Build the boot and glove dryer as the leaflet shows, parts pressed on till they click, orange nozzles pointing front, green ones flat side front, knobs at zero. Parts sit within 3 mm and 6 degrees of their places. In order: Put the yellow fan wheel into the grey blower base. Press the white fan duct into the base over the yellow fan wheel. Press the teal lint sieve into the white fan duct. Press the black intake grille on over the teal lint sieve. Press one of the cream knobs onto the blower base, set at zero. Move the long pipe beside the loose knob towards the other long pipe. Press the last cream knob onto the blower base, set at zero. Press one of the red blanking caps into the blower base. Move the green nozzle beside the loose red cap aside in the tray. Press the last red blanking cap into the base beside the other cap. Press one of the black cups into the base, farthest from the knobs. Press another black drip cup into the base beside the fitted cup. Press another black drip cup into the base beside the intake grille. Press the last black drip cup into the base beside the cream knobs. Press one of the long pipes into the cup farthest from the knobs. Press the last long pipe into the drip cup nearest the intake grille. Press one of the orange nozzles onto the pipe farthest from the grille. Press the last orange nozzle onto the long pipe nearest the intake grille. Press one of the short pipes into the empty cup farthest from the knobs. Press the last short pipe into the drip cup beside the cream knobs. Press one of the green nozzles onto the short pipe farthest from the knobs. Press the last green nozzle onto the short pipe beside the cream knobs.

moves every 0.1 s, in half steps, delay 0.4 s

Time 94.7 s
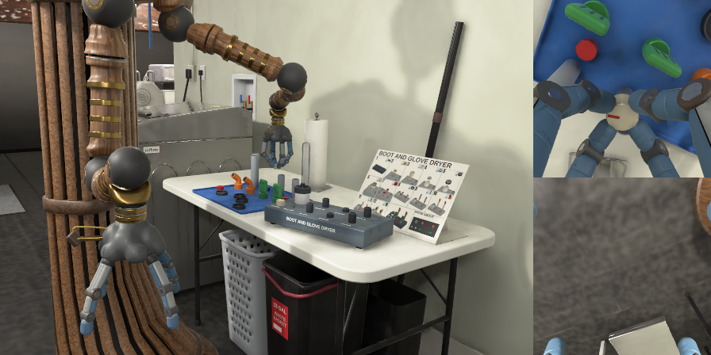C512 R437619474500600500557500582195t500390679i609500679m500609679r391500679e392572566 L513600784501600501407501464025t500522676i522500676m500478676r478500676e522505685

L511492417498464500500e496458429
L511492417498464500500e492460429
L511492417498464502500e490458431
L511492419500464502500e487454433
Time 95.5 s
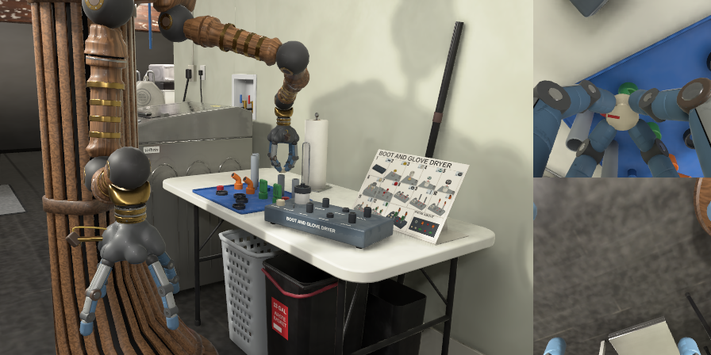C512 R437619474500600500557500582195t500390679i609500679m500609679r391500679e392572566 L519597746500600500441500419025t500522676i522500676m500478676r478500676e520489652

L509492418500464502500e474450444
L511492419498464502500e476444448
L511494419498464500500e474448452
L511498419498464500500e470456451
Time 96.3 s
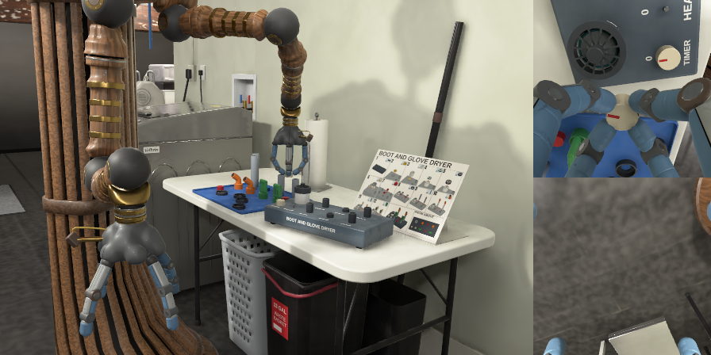C512 R437619474500600500557500582195t500390679i609500679m500609679r391500679e392572566 L524594709500600500494500400025t500522676i522500676m500478676r478500676e510467626

L506562446500476500500e453568456
L503566468500486500500e466576475
L501552486498492500500e485554493
L500536498e488544497
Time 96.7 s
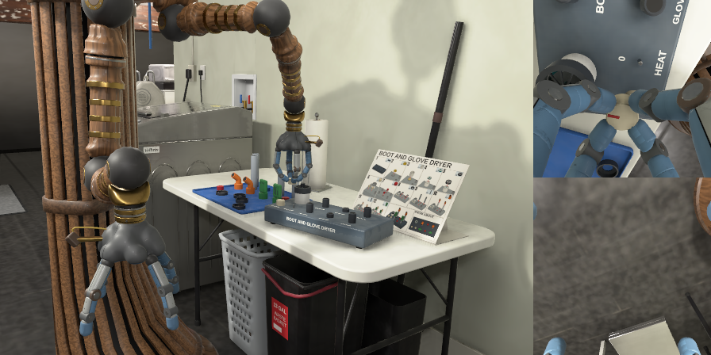C512 R437619474500600500557500582195t500390679i609500679m500609679r391500679e392571566 L526599691500600500522500402025t500522676i522500676m500478676r478500676e502462616

L498516502
L498504502
L498498500500500498500
hold
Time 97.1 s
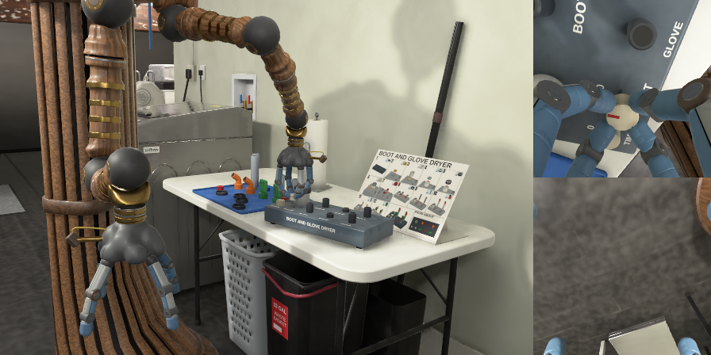C512 R437619474500600500557500582195t500390679i609500679m500609679r391500679e392572566 L527612684499600500532501405025t500522676i522500676m500478676r478500676e495475610

L500500502
L500504504500504500500
L500510504500508500500
L498516504
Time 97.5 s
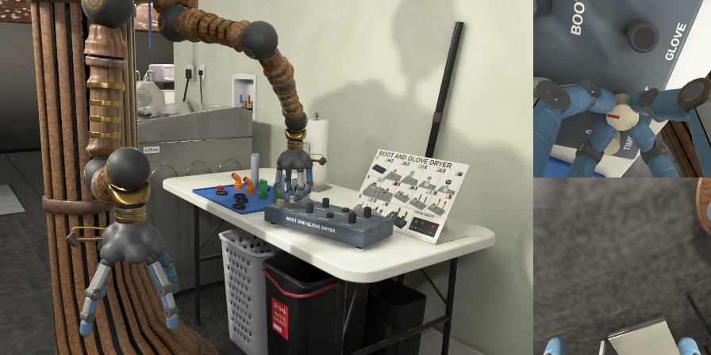C512 R437619474500600500557500582195t500390679i609500679m500609679r391500679e392572566 L527613684500600500532500405025t500522676i522500676m500478676r478500676e494479610

L498520502
L498522502
L498524502
L498524502e494528504
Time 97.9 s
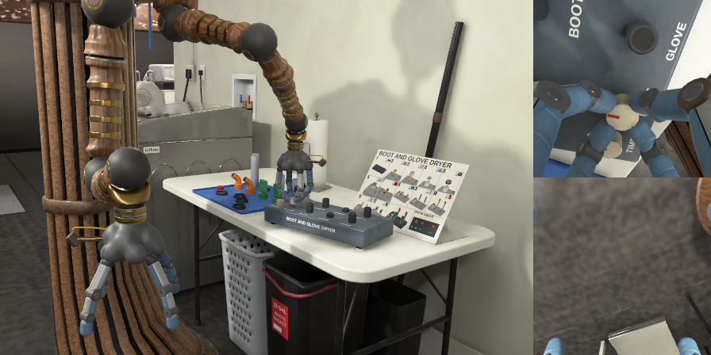C512 R437619474500600500557500582195t500390679i609500679m500609679r391500679e392572566 L527614685500600501528501404025t500522676i522500676m500478676r478500676e493480610

L498522502e488532499
L498522502
hold
hold
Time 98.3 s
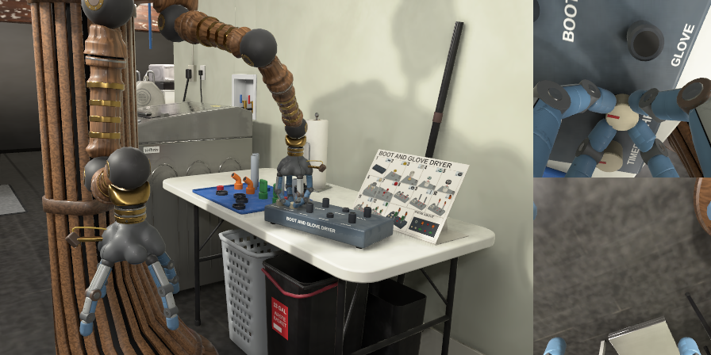C512 R437619474500600500557500582195t500390679i609500679m500609679r391500679e392572566 L527619685500600501528501404024t500522676i522500676m500478676r478500676e493484611

L498506500500500500500
L498492500
L498490500
L498492500500500498500i468500478m500531479r532501479
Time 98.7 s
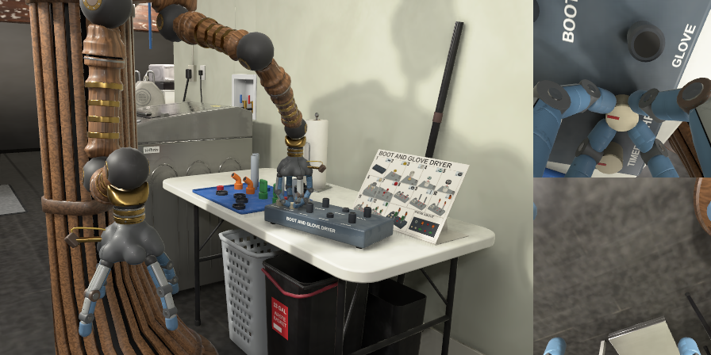C512 R436619474500600500557500582195t500390679i609500679m500609679r391500679e392572566 L527619685500600501528501404024t500522676i522500676m500478675r478499675e492487610

hold
hold
L498496500
L498502500t500484491i475500485m500524485r525500485
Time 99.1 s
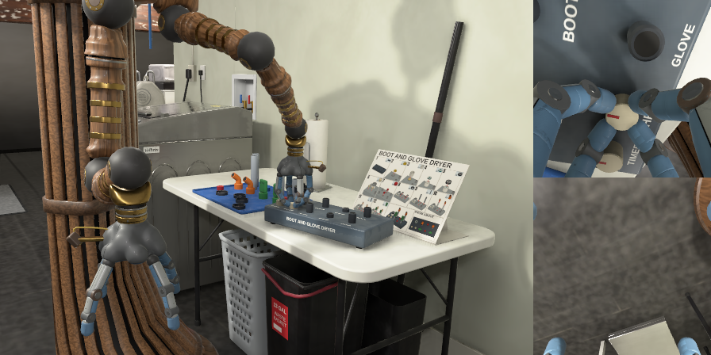C512 R437619474500600500557500582195t500390679i609500679m500609679r391500679e392572566 L527619685500600501528501404025t500522676i522500676m500478676r478499676e491486609

Lt500495498i491500496m500509496r509500496
Lt500501500i501500500m500499500r499500500
Lt500501500m500499500r499500500
Lt500502499i501500499m500499499r499500499
L498502502t500502500i502500500m500499500r498500500
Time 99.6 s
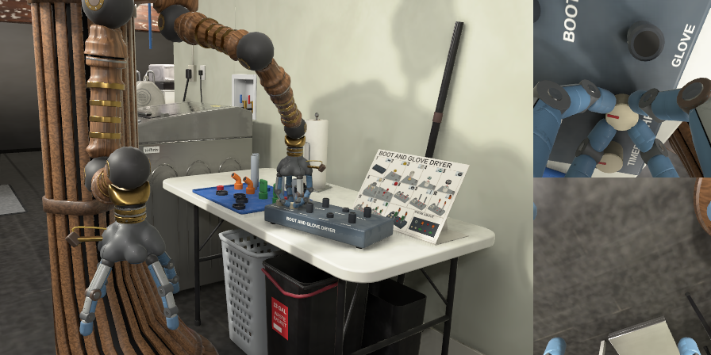C512 R437619474500600500557500582195t500390679i609500679m500609679r391500679e392572566 L527619685501600501528501404025t500522676i522500676m500478676r478500676e491486609

Lt500506500i506500500m500495500r494501500
Lt500507502i509500502m500492502r491501502
Lt500506502m500491502
Lt500504502m500495502
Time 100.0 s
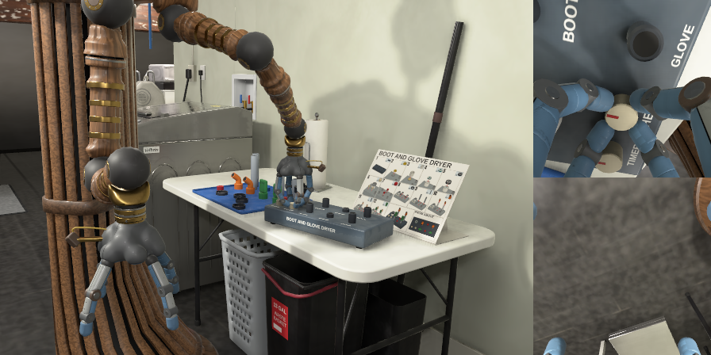C512 R437619474500600500557500582195t500390679i609500679m500609679r391500679e392572566 L527619685501600501528501404029t500524676i524500677m500475676r476499676e491486609

Lt500503501r498500501
hold
hold
hold
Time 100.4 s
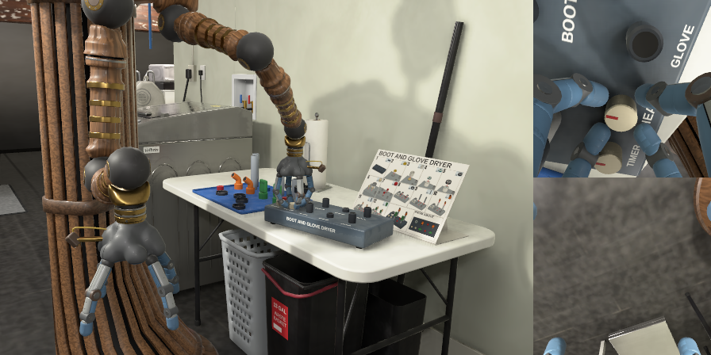C512 R437619474500600500557500582195t500390679i609500679m500609679r391500679e392572566 L527619685501600501528501404044t500531678i532500678m500468678r468500677e491487609

hold
L500500504
L500500506
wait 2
L498500502
L498498502
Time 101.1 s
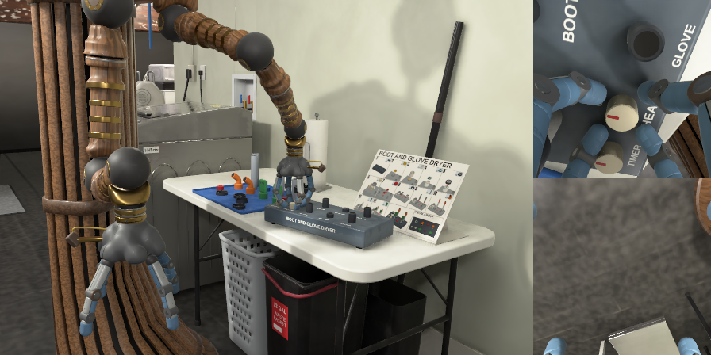C512 R437619474500600500557500582195t500390679i609500679m500609679r391500679e392572566 L528619685501600501528501404049t500534679i534500678m500466679r466500678e491487609

L498486502
L498470502
L498448506
L493428511t500498500i498500500m500502500r502500500
L484420527500502500500t500497499i496500499m500505498r504500499e505452492
L472424544500506500500t500490496i486500494m500515494r515500494e512462503
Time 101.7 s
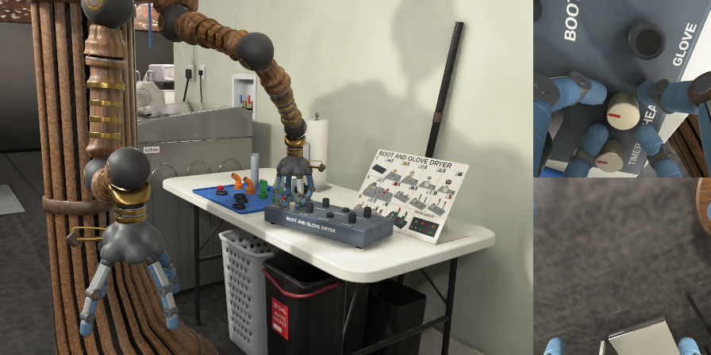C512 R437619474500600500557500582195t500390679i609500679m500609679r391500679e392572566 L527618685501600501528501404049t500534679i534500678m500466679r466500678e491486609

L460446567500508500500t500498499i498500499m500503499r502500499e521488516
L449470586500510502500t500494497i491500496m500509496r509500496
L444492598500510502500t500504503i507500504m500493504r493500504
L442504600500510502500
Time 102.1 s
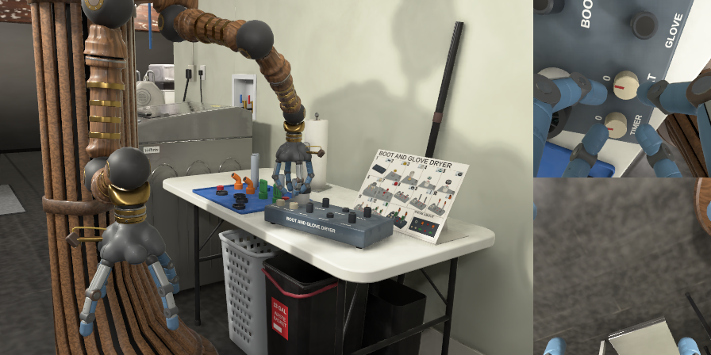C512 R437619474500600500557500582195t500390679i609500679m500609679r391500679e392572566 L526604688501600501527501404045t500533678i532500678m500468678r468500678e491477607

L442508598500512500500
L442508596500512500500r497500501
L440510596500510500500t500501500e536560575
L440512597500510500500e536560581
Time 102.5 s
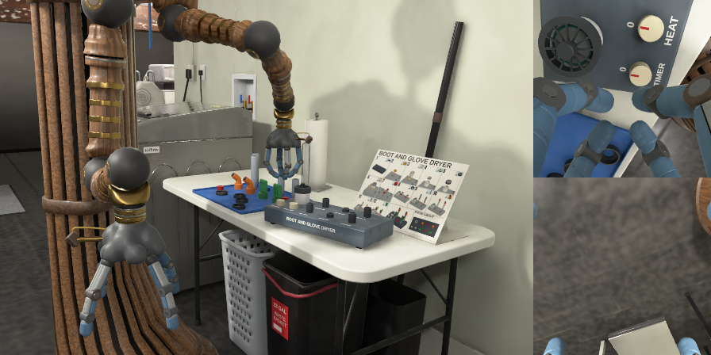C512 R437619474500600500557500582195t500390679i609500679m500609679r391500679e392572566 L516596705501600501521501402031t500527676i525500675m500476675r476500675e497480613

L442512598500510500500
L442510598500510500500
L442510596500512500500
L442510596500512500500
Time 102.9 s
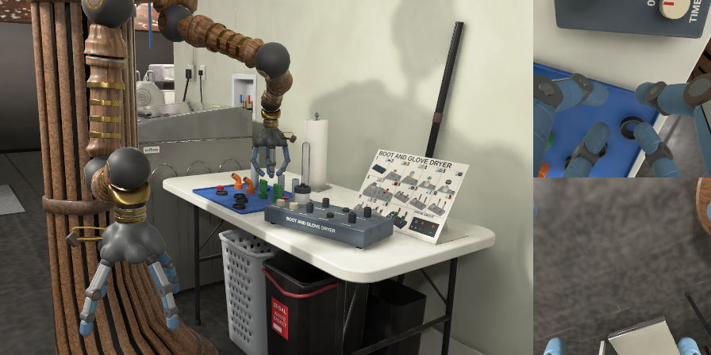C512 R437619474500600500557500582195t500390679i609500679m500609679r391500679e392572566 L504598725501600501512501401043t500531679i532500679m500469679r469500679e505494627

L442510596500510500500
L440510596500510500500e502554600
L442512596502510500500e498548602
L442510596502512500500
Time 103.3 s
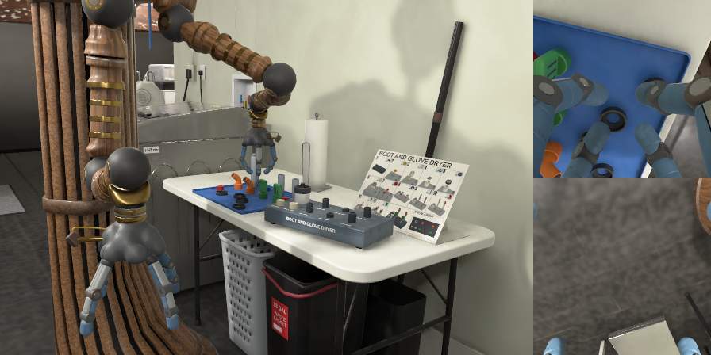C512 R437619474500600500557500582195t500390679i609500679m500609679r391500679e392572566 L491600746501600500503500400043t500532679i532500679m500469679r468500679e510508647

L442510594500512500500
L442510594500510498500
L442510596502510498500
L442510596502510500500e472530598
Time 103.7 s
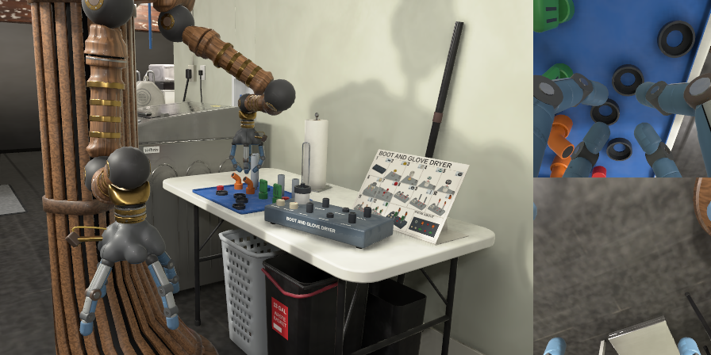C512 R437619474500600500557500582195t500390679i609500679m500609679r391500679e392572566 L479603767500600500495500400043t500532679i532500679m500469679r468500679e511521670

L442510594502512500500e470522598
L442508594502512498500
L442508594504510498500
L444512592504510500500
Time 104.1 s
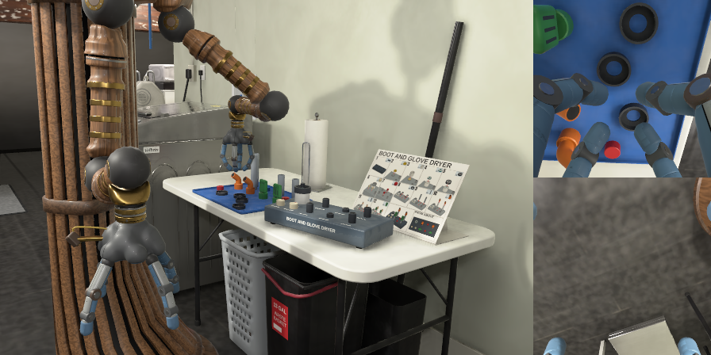C512 R437619474500600500557500582195t500390679i609500679m500609679r391500679e393572566 L466605788500600499486499401043t500532679i532500679m500469679r468500679e506531694

L449522580502510500500e462508577
L461532565502508498500e467504562
L477550542504504498500e471510532
L488562519e477516508
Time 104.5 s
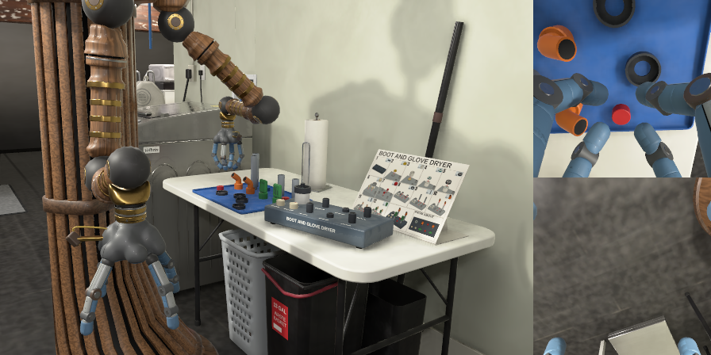C512 R437619475500600500557500582195t500390679i609500679m500609679r391500679e393572566 L454608809500600499478499402043t500532679i532500679m500469679r468500679e498536716

L498552506504500500500
L500534500
L500516498
L500504498
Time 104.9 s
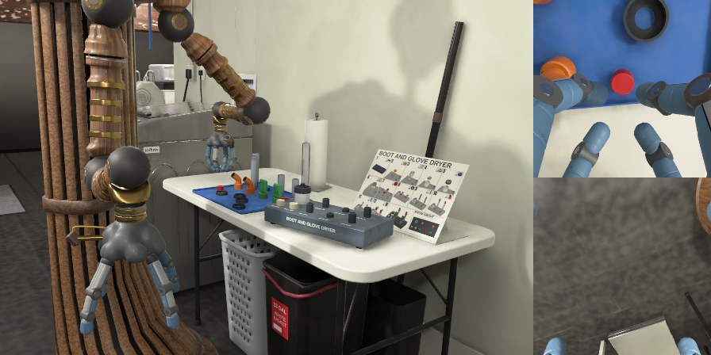C512 R437619475500600500557500582195t500390679i609500679m500609679r391500679e393572566 L445616824500600498472498404043t500532679i532500679m500469679r468500679e489537731

hold
hold
hold
hold
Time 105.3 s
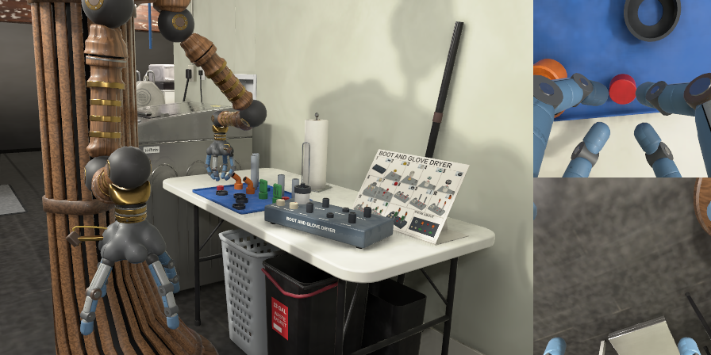C512 R437619475500600500557500582195t500390679i609500679m500609679r391500679e393572566 L445624824500600499472499404043t500532679i532500679m500469679r468500679e486540731

L498498496
hold
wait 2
L496514498
L496530496
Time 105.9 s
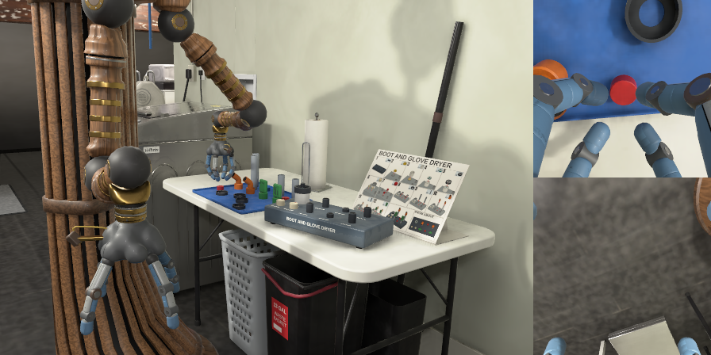C512 R437619475500600500557500582195t500390679i609500679m500609679r391500679e393572566 L445624824500600500472500404043t500532679i532500679m500469679r468500679e487540731

L496538496
L498538498
L498532500e494504502
L498520500
L500508500
